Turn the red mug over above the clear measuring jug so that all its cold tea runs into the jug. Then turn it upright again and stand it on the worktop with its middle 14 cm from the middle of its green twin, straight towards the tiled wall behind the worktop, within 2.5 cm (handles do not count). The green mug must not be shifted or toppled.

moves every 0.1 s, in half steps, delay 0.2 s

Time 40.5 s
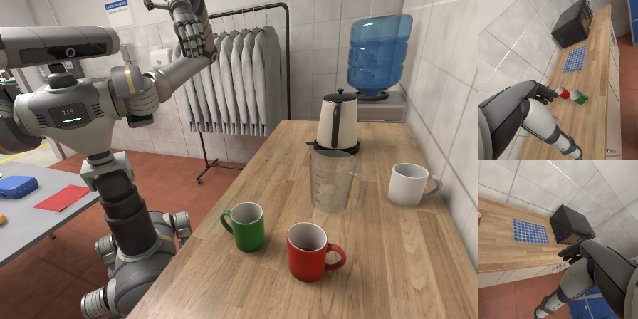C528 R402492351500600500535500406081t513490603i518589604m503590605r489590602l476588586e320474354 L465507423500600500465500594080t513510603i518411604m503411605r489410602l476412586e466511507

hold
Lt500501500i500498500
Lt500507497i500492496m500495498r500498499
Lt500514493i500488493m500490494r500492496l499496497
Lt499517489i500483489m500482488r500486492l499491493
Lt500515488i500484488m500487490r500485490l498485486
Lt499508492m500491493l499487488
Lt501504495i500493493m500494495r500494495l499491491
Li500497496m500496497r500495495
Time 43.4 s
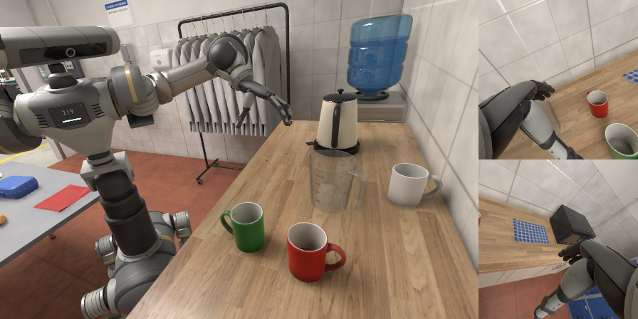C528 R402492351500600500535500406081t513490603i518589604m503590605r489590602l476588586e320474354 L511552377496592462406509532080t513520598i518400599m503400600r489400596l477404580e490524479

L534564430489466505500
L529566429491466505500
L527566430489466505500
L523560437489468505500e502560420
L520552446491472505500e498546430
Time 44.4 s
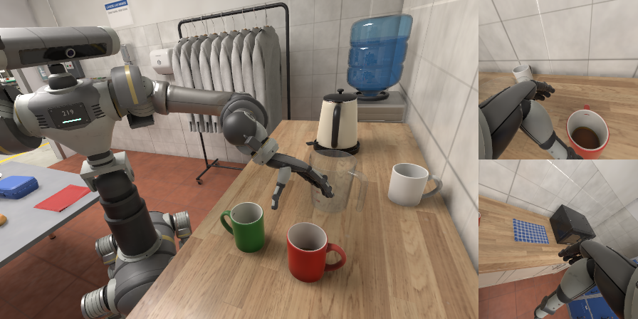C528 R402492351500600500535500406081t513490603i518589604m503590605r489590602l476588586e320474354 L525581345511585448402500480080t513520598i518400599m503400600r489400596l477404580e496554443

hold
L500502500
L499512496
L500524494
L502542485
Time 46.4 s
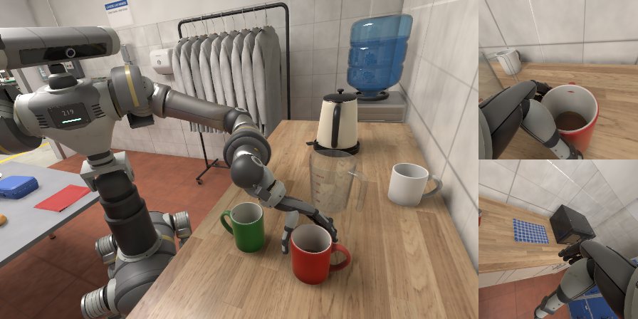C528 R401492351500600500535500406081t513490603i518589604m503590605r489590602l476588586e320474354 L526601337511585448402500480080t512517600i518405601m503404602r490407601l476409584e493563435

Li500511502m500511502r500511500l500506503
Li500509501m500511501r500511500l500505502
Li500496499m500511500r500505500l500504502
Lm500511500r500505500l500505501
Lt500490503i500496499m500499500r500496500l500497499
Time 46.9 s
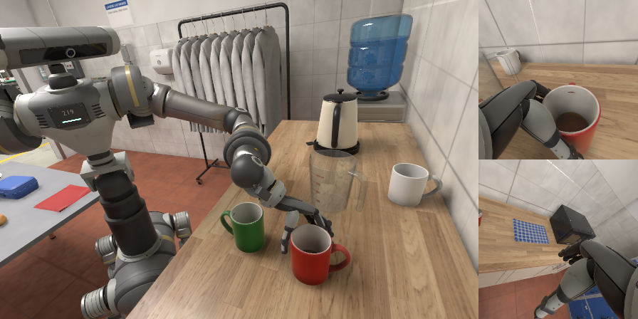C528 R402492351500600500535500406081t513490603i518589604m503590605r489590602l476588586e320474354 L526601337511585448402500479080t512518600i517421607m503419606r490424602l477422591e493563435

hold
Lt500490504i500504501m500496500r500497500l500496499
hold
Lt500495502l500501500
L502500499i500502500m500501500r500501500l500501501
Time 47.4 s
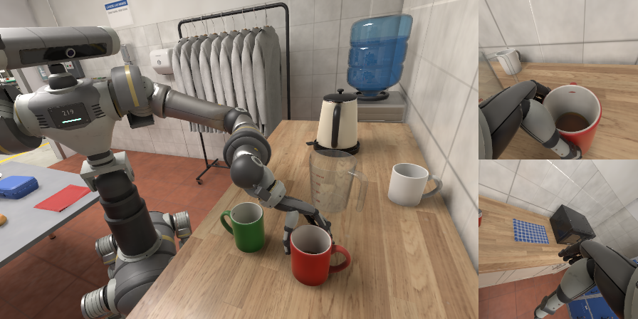C528 R401492351500600500535500406081t513490603i518589604m503590605r489590602l476588586e320474354 L526601337511585448402500480076t512509603i517418606m503421606r490422602l477420590e493563435

Lt501491503i500506500m500506500r500504500l500503501
Lt500491502i500507499r500505500l500504502
Lt500490502i500506499m500506499l500504501
Lt500489502i500508500m500504499r500503500l500502500
Lt500487502i500510500m500505499r500503500l500502500
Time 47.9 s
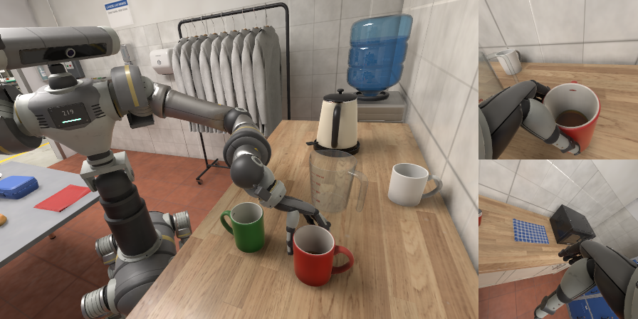C528 R401492351500600500535500406081t513490603i518589604m503590605r489590602l476588586e320474354 L526601337511585448402500480068t512504605i517421606m503425606r490426602l477425592e493563435

Lt500486502i500511501m500506500l500502500
Lt500485502i500512501
Lt500484502i500513501
hold
Lt501482501i500515500m500507499
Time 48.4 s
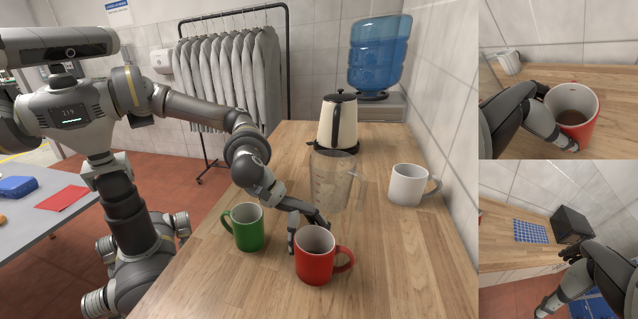C528 R402492351500600500535500406081t513490603i518589604m503590605r489590602l476588586e320474354 L526601337511585448402500479066t512502605i517421605m503426605r490429602l477428592e493563435

Lt501481501
Lt501480501i500516500m501508499
Lt501479501i500517500
L500492500t501477501
L500482500
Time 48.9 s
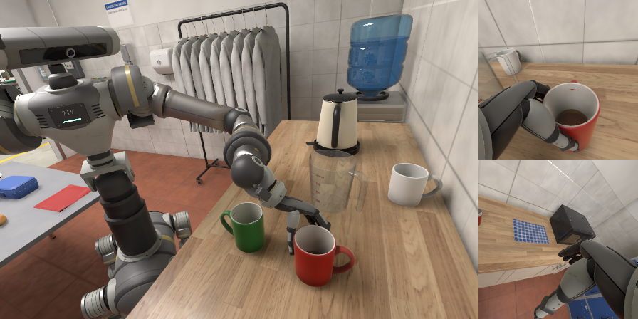C528 R402492351500600500535500406081t513490603i518589604m503590605r489590602l476588586e320474354 L526601337511585448402500479065t512502605i518421605m503426605r490429602l477428592e493563435

L501464502t501475501i499518500m500509499
L504448505t502473501i499519500e508474506
L508424514499502498500t503471500i499519499m500509499r500501500
L516408525500506500500
L526406538500512500500t504469499i499521499m501510499
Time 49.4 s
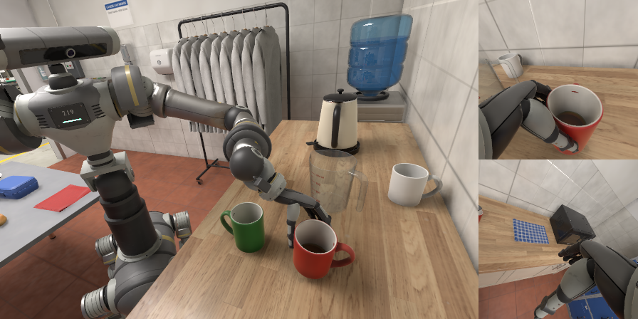C528 R402492351500600500535500406081t513490603i518589604m503590605r489590602l476588586e320474354 L527590338511585448402500480064t511502605i518422605m503427605r490429602l477428592e494558436

L533410549500518500500t504468499
L540422559500522500500t503467499i499522499
L547432568500524500500t503465499i499523499m501511499
L551444575501526498500t503464498
L554450578505524496500t503463498i499524499
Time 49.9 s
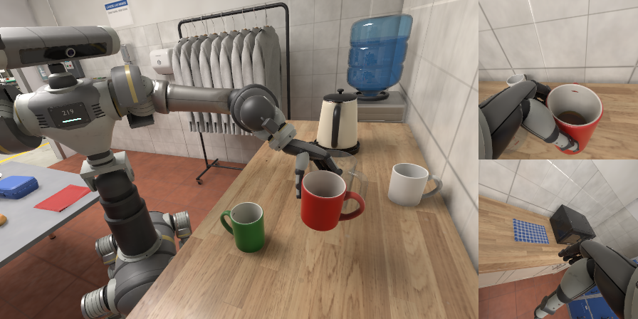C528 R402492351500600500535500406081t513490603i518589604m503590605r489590602l476588586e320474354 L536569352501585448400500497064t512501605i517422605m503427605r490430602l477428592e497545452

L554460578512522492500
L552466577519522486500
L549474573522520481500t503462497i499525498m500512498
L549478573521520479500
L547484574523518479500
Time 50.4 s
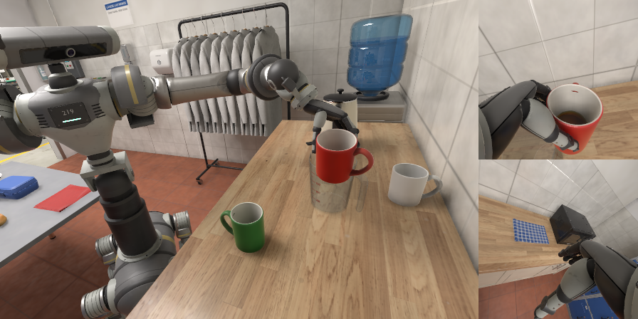C528 R402492351500600500535500406081t513490603i518589604m503590605r489590602l476588586e320474354 L549559371499590457402507517064t512501606i517422606m503427605r490430602l477428592e495534468

L547486574523518479500
L547490574520516477500
L544492573519512478500e485476534
L538494566516508483500
L533494555509506489500
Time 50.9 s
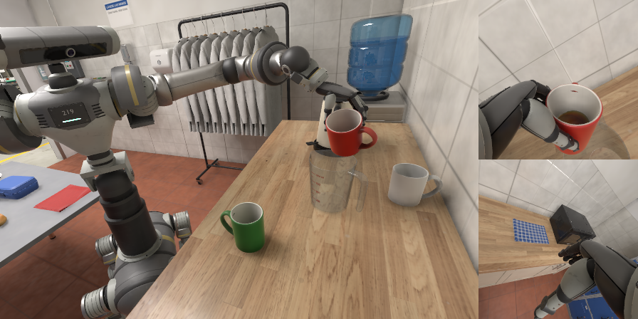C528 R402492351500600500535500406081t513490603i518589604m503590605r489590602l476588586e320474354 L564556394514596477409522536063t512501606i516422605m502427605r490430602l477428592e491525478

L524498541505502494500
L516498527501500498500t502463497i500525498
L508498514
hold
hold
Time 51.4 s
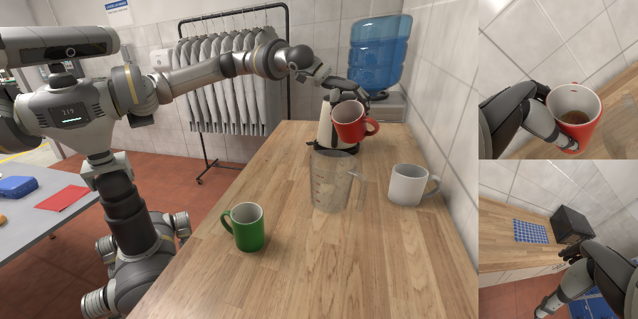C528 R402492351500600500535500406081t513490603i518589604m503590605r489590602l476588586e320474354 L570556404519596481412525540063t512501606i517422605m503427605r490430602l477428592e489523481

hold
hold
hold
L498496499t501463498m501511499
hold
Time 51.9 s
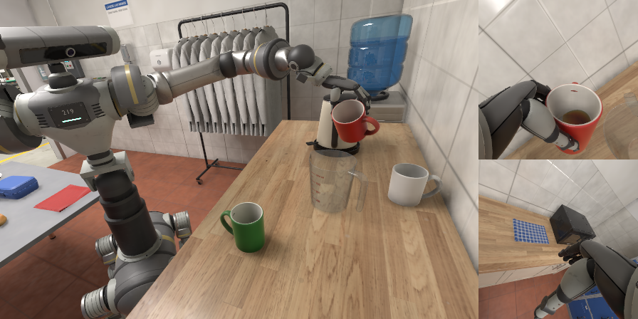C528 R402492351500600500535500406081t513490603i518589604m503590605r489590602l476588586e320474354 L570556404519596481412525540063t512501606i517422605m503427605r490430602l477428592e489523481

hold
hold
L498498501505502494500
L498498499511502488500
L497496497515502481500
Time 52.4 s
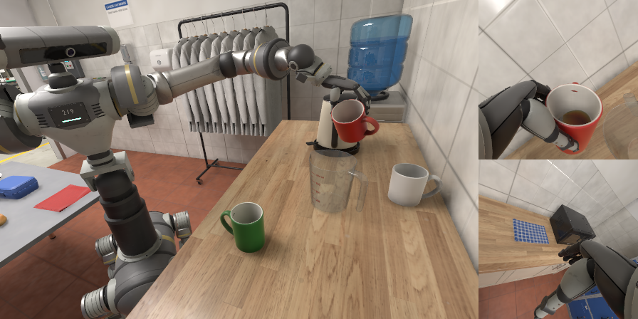C528 R402492351500600500535500406081t513490603i518589604m503590605r489590602l476588586e320474354 L570556404520596483412525541063t512501605i517422605m503428605r490430602l477428592e489522481

L496494495517504474500
L496494495521506471500
L494496493523506470500
L493496492521504471500
L491498492519502474500
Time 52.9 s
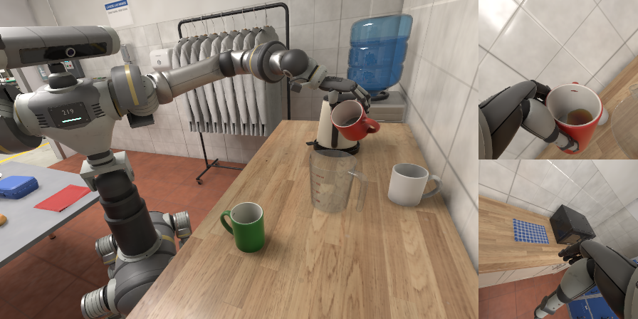C528 R402492351500600500535500406081t513490603i518589604m503590605r489590602l476588586e320474354 L570555403539592496420535549063t512501605i517423605m503428606r490430602l477428592e489522481

L491500492518500476500
L490500493519500478500
L490502493519500480500t501464498i499526498m501510498
L490504493519500480500
L490504493519500480500
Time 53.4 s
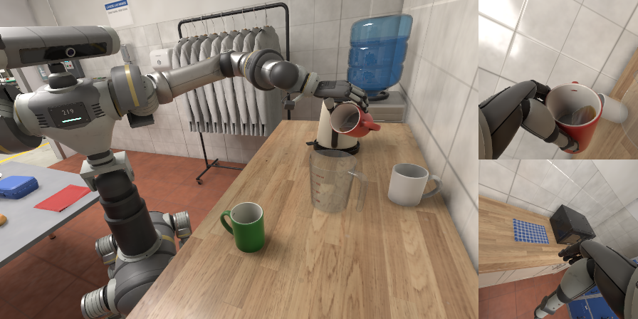C528 R402492351500600500535500406081t513490603i518589604m503590605r489590602l476588586e320474354 L568555401559580512430543557063t512501605i517423606m503428606r490430602l477428592e490522480

L491504492519500480500
L489504491519500480500
L489504491519500480500
L489504491519500480500
L490504493519500480500
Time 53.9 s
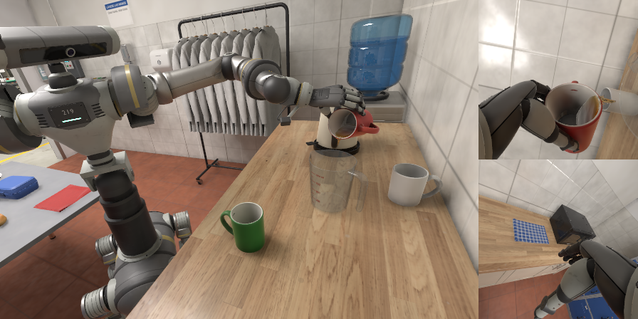C528 R402492351500600500535500406081t513490603i518589604m503590605r489590602l476588586e320474354 L566556400572564525438544565063t512501605i517423606m503428605r490430602l477428592e491525477

L487506491519500480500
L487504491519498480500
L489502491519498480500
L486504487519498480500
L483504486520498477500
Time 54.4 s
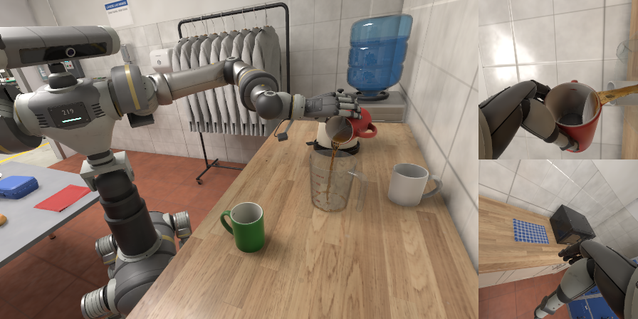C528 R402492351500600500535500406081t513490603i518589604m503590605r489590602l476588586e320474354 L563557398582544535446543572063t512501605i517423606m503428605r490430602l477428592e493529473

L481504485522500477500
L481504485526500474500
L480506483526498474500
L480506483526498474500
L480506483525498472500
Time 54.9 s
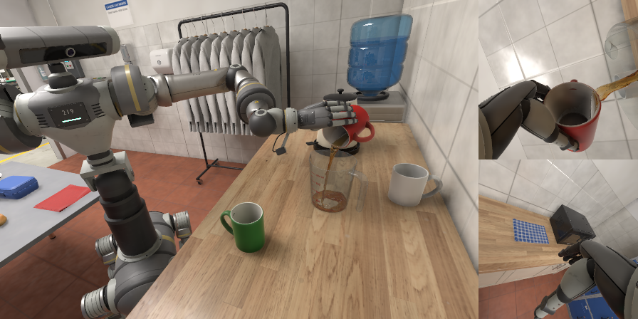C528 R402492351500600500535500406081t513490603i518589604m503590605r489590602l476588586e320474354 L559557394589517543454537581062t512501606i517423606m503429605r490430602l477428592e495536468

L483506484524498474500
L483504486522498477500
L489502491518498482500
L492502494511498488500
hold
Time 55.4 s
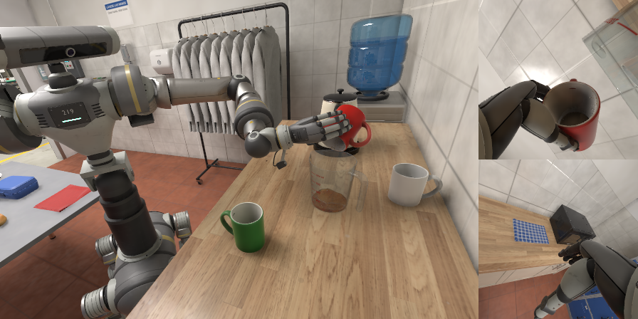C528 R402492351500600500535500406081t513490603i518589604m503590605r489590602l476588586e320474354 L554558390588487545460528587062t512501606i517423606m503429605r490430602l477428592e496543464

L498500499501500498500
hold
hold
hold
hold
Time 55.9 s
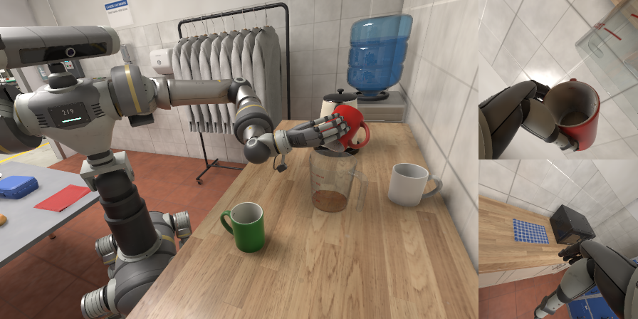C528 R402492351500600500535500406081t513490603i518589604m503590605r489590602l476588586e320474354 L554558389588482545461527588062t512501606i517423606m503429605r490430602l477428592e496544463

L501498502
L502498501
hold
L500498500
hold
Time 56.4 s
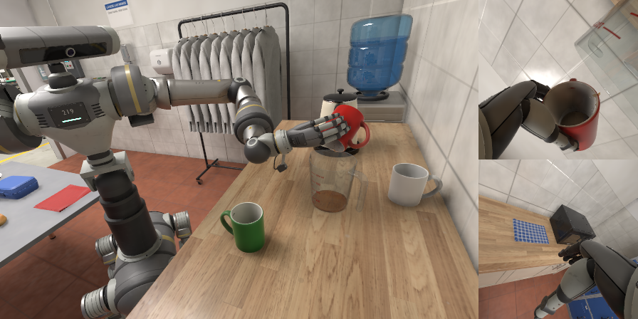C528 R402492351500600500535500406081t513490603i518589604m503590605r489590602l476588586e320474354 L554558389588482545460527588062t512501606i517423606m503429605r490430602l477428592e496544464

hold
hold
hold
hold
L503496503495500504500
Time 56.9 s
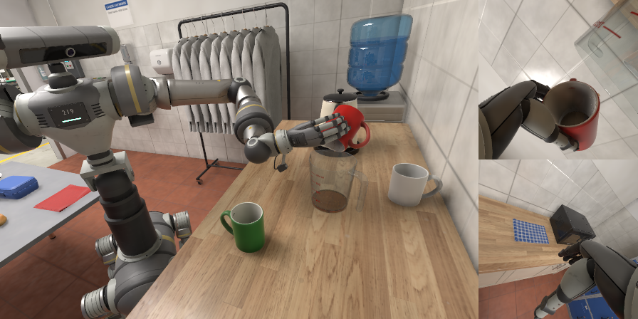C528 R402492351500600500535500406081t513490603i518589604m503590605r489590602l476588586e320474354 L554558389588482545461527588062t512501606i517423606m503429605r490430602l477428592e496544464

L506496507490500509500
L512494511484500517500
L515492516480500523500
L520490519476500526500
L523492520474500526500
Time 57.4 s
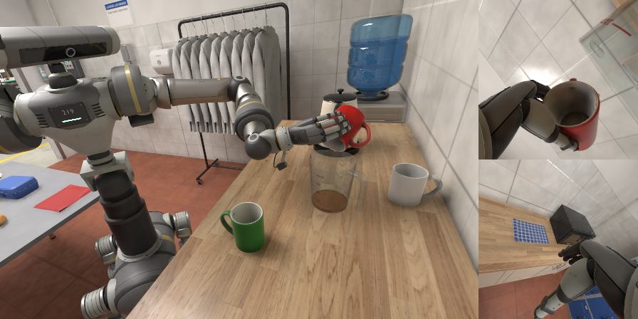C528 R402492351500600500535500406081t513490603i518589604m503590605r489590602l476588586e320474354 L556558391589495546458531585062t512501606i517423606m503429605r490430602l477428592e495540466

L523492520474498524500
L523492520474498524500
L522492519472498525500
L520492517472498525500
L515490510474498524500
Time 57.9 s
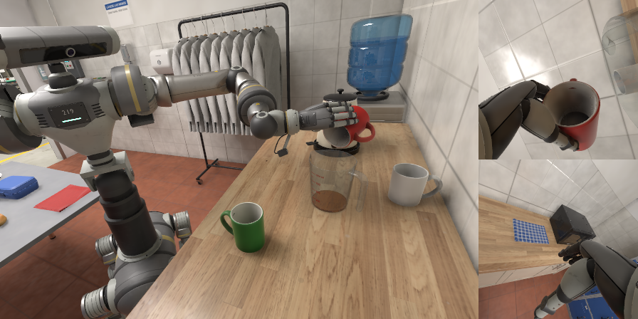C528 R402492351500600500535500406081t513490603i518589604m503590605r489590602l476588586e320474354 L562557396585527544448539576062t512501606i517423606m503429605r490430602l477428592e494533470

L511490503474498524500i499527498m501508500
L506490492474498524500
L502490485474500526500
L498490478474500526500
L493490475474498524500
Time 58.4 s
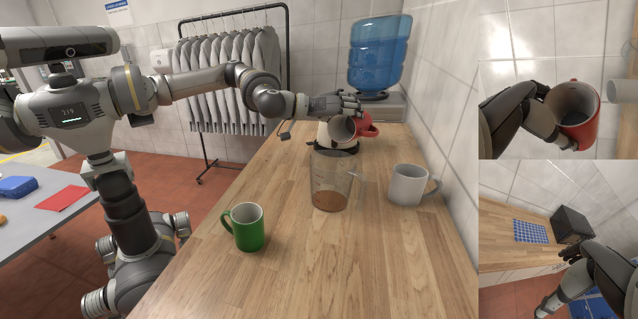C528 R402492351500600500535500406081t513490603i518589604m503590605r489590602l476588586e320474354 L565556397574557535437543564062t512501606i518423606m504429606r490430602l477428592e494530472

L489492470474498524500
L486494467474500526500
L486496467474500526500
L484496465474500526500
L481498462475500528500
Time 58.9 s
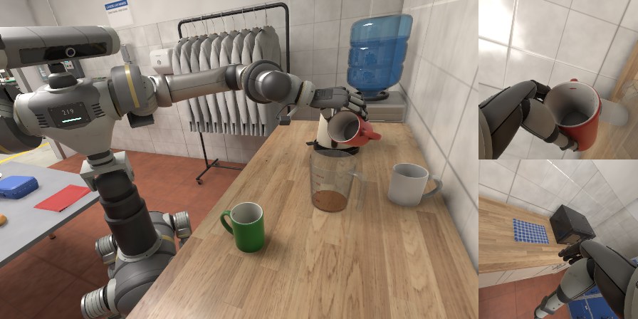C528 R402492351500600500535500406081t513490603i518589604m503590605r489590602l476588586e320474354 L562556389557580518426541553062t512501606i518423606m504429606r490430602l477428592e495534468

L478500461475502528500
L476502461474500526500
L474502462476500526500
L474504460477500528500t503465498m500508498
L474504460477500528500
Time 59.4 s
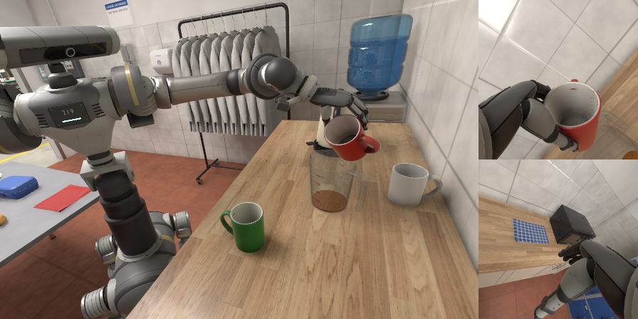C528 R402492351500600500535500406081t513490603i518589604m503590605r489590602l476588586e320474354 L556557377534594497416532544062t511501605i518423606m504429606r490430602l477428592e496538463

L472506460477500530500
L472508462477502530500e502504487
L470510463475502528500
L465514460475500528500
L459522454477500530500
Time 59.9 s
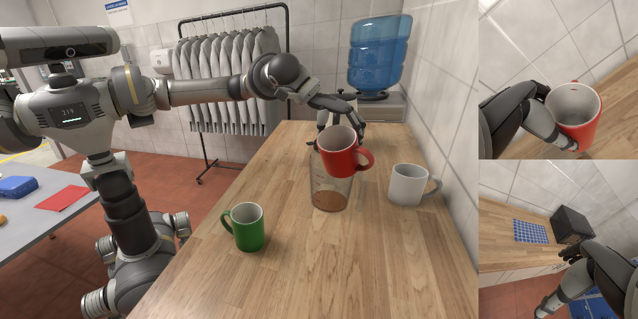C528 R402492351500600500535500406081t513490603i518589604m503590605r489590602l476588586e320474354 L548559366508597476410517540062t512501605i518423606m503429605r490430602l477428592e497540458

L452534449479502527500
L447552447483502520500
L446568451491502513500
L453582462
L468592476498500501500
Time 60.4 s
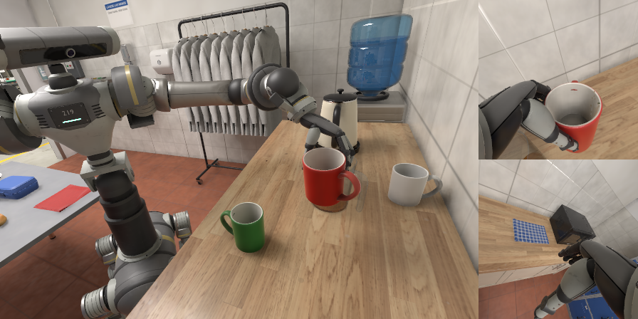C528 R402492351500600500535500406081t513490603i518589604m503590605r489590602l476588586e320474354 L535569352486590459408503539062t512501605i518423606m503429605r490430602l477428592e497546454

L480594487498500501500
L488588495t504465498
L495570497
L498552499
L498532501
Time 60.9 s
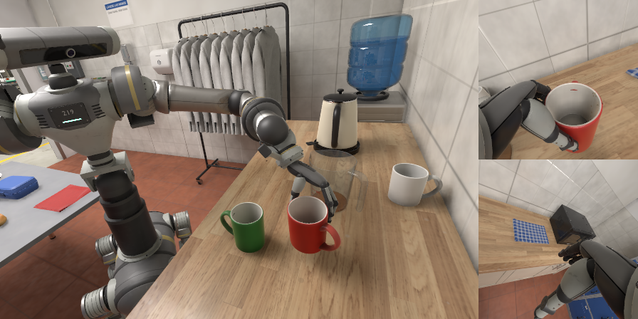C528 R402492351500600500535500406081t513490603i518589604m503590605r489590602l476588586e320474354 L528593347484589458408502539062t512501606i518423606m503429605r490430602l477428592e496554452

L501518502
L501506502
hold
hold
hold
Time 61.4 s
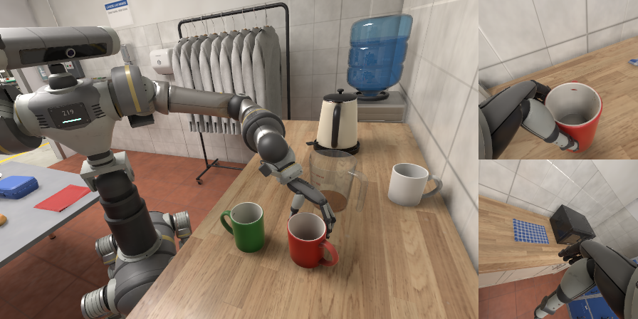C528 R402492351500600500535500406081t513490603i518589604m503590605r489590602l476588586e320474354 L528600347484589458408502539062t512501606i517423606m503429605r490430602l477428592e495555452

L500500500
L500504500
L500508500
L500508500
L498508501
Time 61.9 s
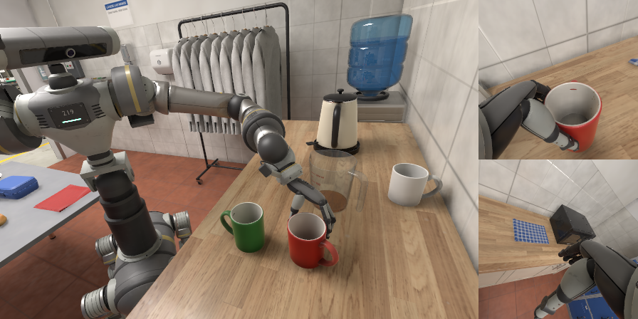C528 R402492351500600500535500406081t513490603i518589604m503590605r489590602l476588586e320474354 L528601347484589458408502539062t513501606i517423606m503430605r490430602l477428592e495556452

L500498500
L500498500
hold
hold
Lt500465498
